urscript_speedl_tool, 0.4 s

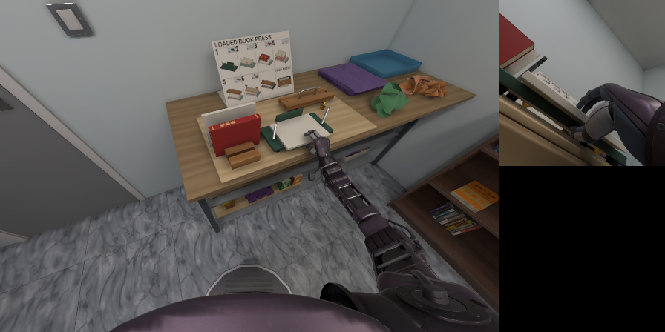R 240 485 508, -34 35 87, -6 -94 35, 31, tips 13 17 104, 20 62 105, 6 61 105, -9 33 55, -18 32 50. Base. Camera 529, 0 80 61, 100 0 0

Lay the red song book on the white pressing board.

speedl(in_tool([0.004, 0.012, -0.082, 0.07, 0.02, -0.05]), a=5)
rq_move(115)
set_thumb([0.000, 0.000, 0.000])
set_index([0.000, 0.000, 0.000])
set_middle([0.000, 0.000, 0.000])
set_ring([0.000, 0.000, 0.000])
set_little([0.000, 0.000, 0.000])
set_base([0.000, 0.000, 0.000])
